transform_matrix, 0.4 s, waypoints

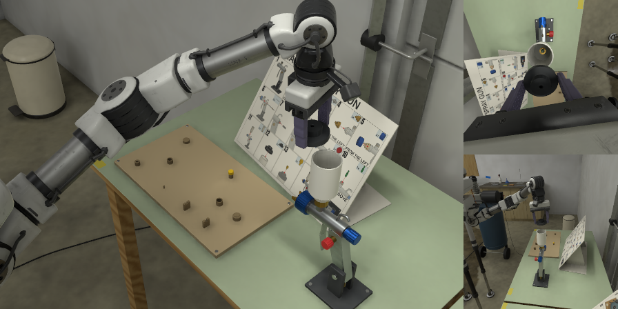R 753 -352 359, 7 -4 -100, -99 9 -7, 64. Base. Camera -36 -702 1030, 63 42 -65, 55 -83 -1
matrix: -0.090 -0.994 0.069 0.753 -0.995 0.088 -0.036 -0.352 0.030 -0.072 -0.997 0.359; gripper: 0.064
base: 0.000 0.000 0.000

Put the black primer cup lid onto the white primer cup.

matrix: -0.002 -1.000 0.006 0.745 -1.000 0.002 -0.013 -0.380 0.013 -0.006 -1.000 0.342; gripper: 0.058
